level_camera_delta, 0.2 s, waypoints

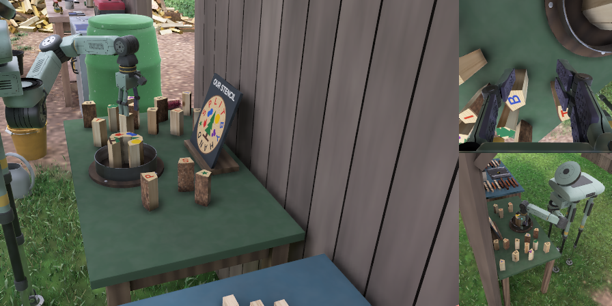R -363 610 1595, 0 100 0, -54 0 -84, 56. Base. Camera 775, 2 44 90, 100 -4 0

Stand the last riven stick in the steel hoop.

R488500553500465500500 B500500500
